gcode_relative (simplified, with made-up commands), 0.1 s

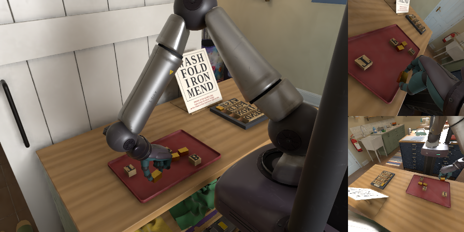R 388 168 70, 0 -1 -100, 19 -98 1, 19, tips 15 23 124, 15 69 125, 6 45 63, -10 42 56, -22 41 52. Base. Camera -162 501 636, 70 -52 -49, -62 -79 -3

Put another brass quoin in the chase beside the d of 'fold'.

G91 G1 X8.5 Y-26.0 Z5.1 A0.1 B0.5 C3.8 S3.4
